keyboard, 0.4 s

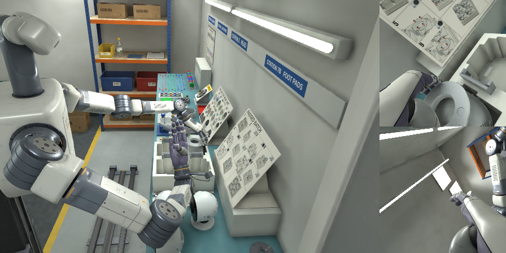R -32 492 891, -30 -95 -7, 5 -8 100, 96, tips 15 -37 106, 21 130 107, 4 130 108, -12 131 104, -30 124 84. L 61 773 1278, 6 100 -2, -95 6 32, 96, tips 11 15 121, 22 -108 123, 4 -104 126, -13 -100 122, -28 -114 95. Base. Camera 929, 2 47 88, 100 -4 0

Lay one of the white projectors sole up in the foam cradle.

L> thumb 4 5 -1 index 0 -5 -3 middle 0 -10 -5 ring 0 -13 -5 little 0 3 3
